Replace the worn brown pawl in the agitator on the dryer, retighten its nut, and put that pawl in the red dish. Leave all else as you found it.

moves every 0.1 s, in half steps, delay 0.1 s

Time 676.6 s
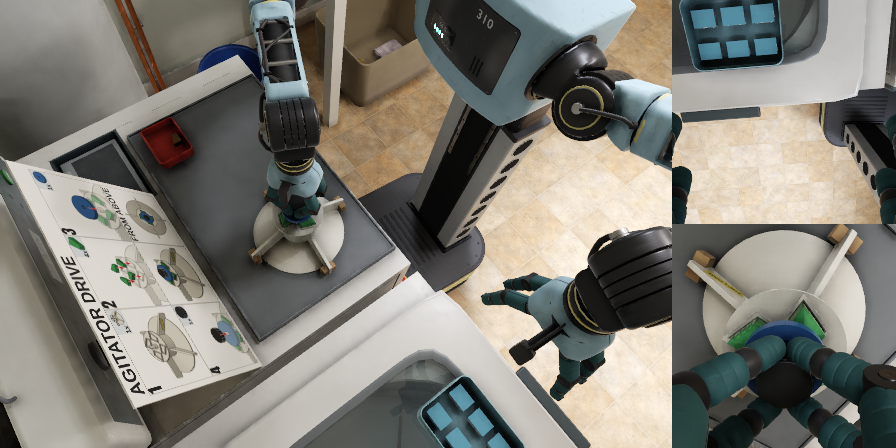C564 R493686349500600500592500461000t520493630i519509630m481509630r481492630e485632426 L571645283500600500448500585112t519566631i519434631m481434631r481566631e639606314

R502502504500636500500
R502502504499636498500
R502502504499638498500
R502502504499638498500e501502497
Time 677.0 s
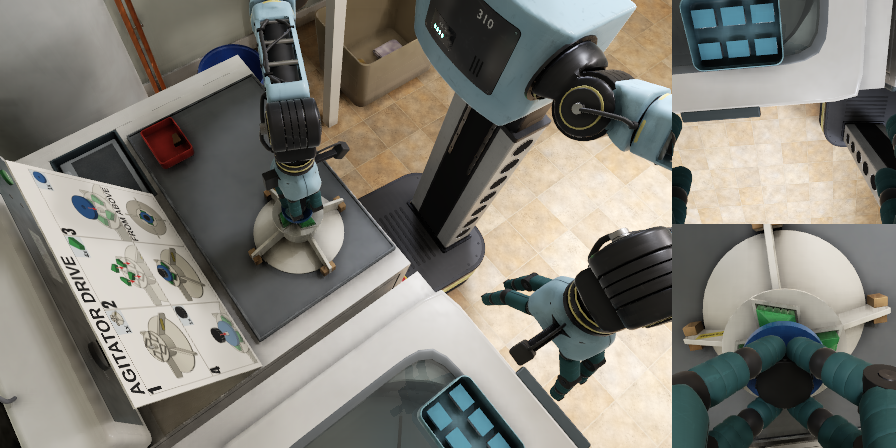C564 R493686349499600500539500408000t520493630i519509630m481509630r481492630e485632426 L571645283500600500448500585112t519566631i519434631m481434631r481566631e639606314

R501502502499638498500
R501502502499638498500
R501502502499638498500e503498496 Le497500499
R501502502500638500500
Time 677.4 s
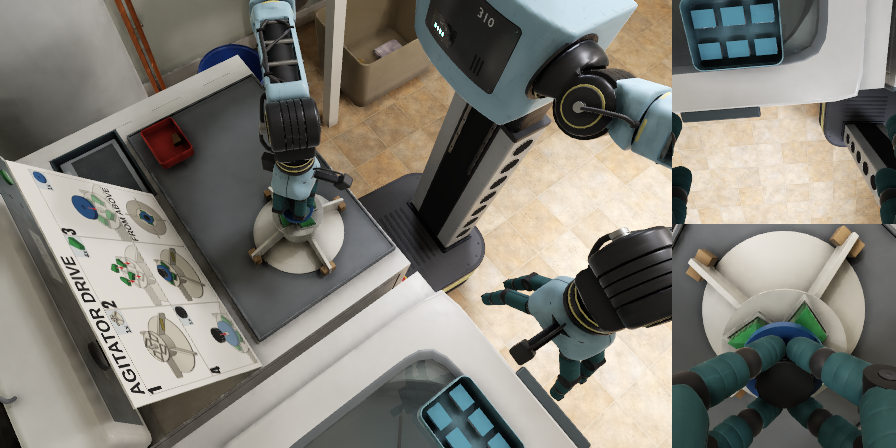C564 R493686349500600500463500407000t520493630i519509630m481509630r481492630e485632426 L571645283500600500448500585112t519566631i519434631m481434631r481566631e639605314

R501502502500638500500
R501502502500638500500
R502502504499638498500e500500500
R502502504499636498500
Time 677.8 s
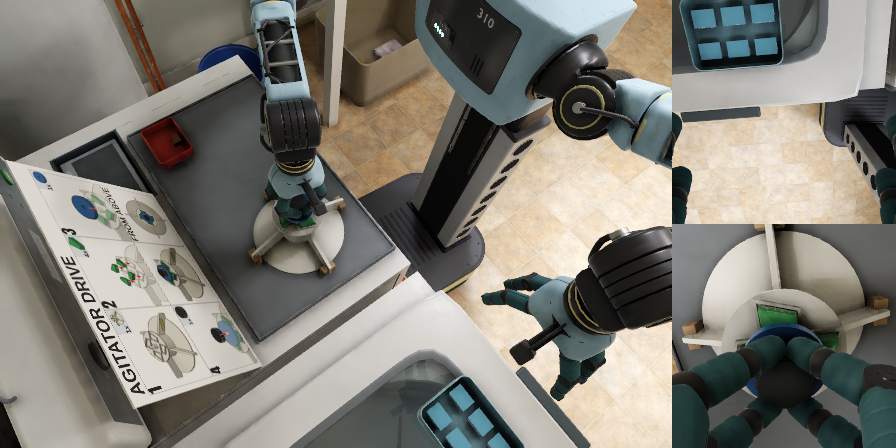C564 R493686349500600500409500460000t520493630i519509630m481509630r481492630e485632425 L571645283500600500448500585112t519566631i519434631m481434631r481566631e639605314

R502502504499636498500
R502502504500638500500e502498499 Le497500499
R502502504500638500500
R502502504500638500500
